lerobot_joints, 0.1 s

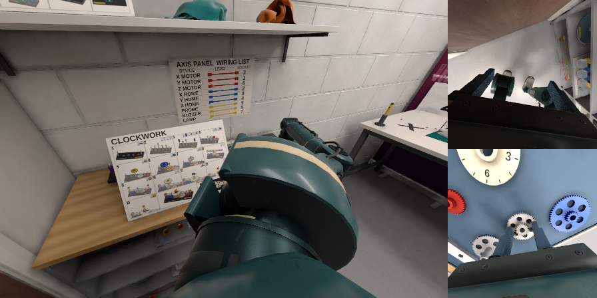R joints 120 130 -106 57 70 -85 2, -27 -765 805, 0 0 -100, -95 -30 0, 39. L joints 4 27 -48 114 18 -90 60, 292 112 665, 10 -6 -99, 13 -99 7, 110. Torso joints 366. Base. Head -72 34. Camera 56 -84 1312, 25 -78 -57, -95 -31 0
{"right_j1.pos": 119.7, "right_j2.pos": 130.5, "right_j3.pos": -106.5, "right_j4.pos": 56.7, "right_j5.pos": 70.4, "right_j6.pos": -85.4, "right_j7.pos": 2.4, "right_grip.pos": 35, "left_j1.pos": 3.6, "left_j2.pos": 27.2, "left_j3.pos": -47.7, "left_j4.pos": 114.5, "left_j5.pos": 18.1, "left_j6.pos": -89.5, "left_j7.pos": 60.1, "left_grip.pos": 100, "t1.pos": 366.1, "forward.pos": 0.0, "left.pos": 0.0, "turn_left.pos": 0.0, "pan.pos": -72.2, "tilt.pos": 34.5}

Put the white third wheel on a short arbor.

{"right_j1.pos": 119.6, "right_j2.pos": 130.7, "right_j3.pos": -106.4, "right_j4.pos": 57.0, "right_j5.pos": 70.4, "right_j6.pos": -85.4, "right_j7.pos": 2.5, "right_grip.pos": 0, "left_j1.pos": 3.6, "left_j2.pos": 27.2, "left_j3.pos": -47.7, "left_j4.pos": 114.5, "left_j5.pos": 18.1, "left_j6.pos": -89.5, "left_j7.pos": 60.1, "left_grip.pos": 100, "t1.pos": 366.1, "forward.pos": 0.1, "left.pos": 0.0, "turn_left.pos": 0.0, "pan.pos": -72.1, "tilt.pos": 34.5}
